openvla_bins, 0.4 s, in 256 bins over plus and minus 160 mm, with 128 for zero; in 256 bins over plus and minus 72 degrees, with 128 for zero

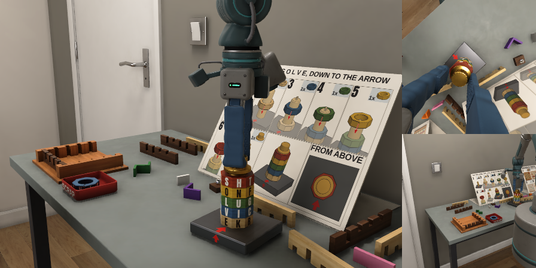R 66 34 708, 0 97 24, 26 -23 94, 42. Base. Camera 340, 0 -97 -24

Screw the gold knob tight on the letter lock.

116 128 126 128 46 108 119 128 128 128
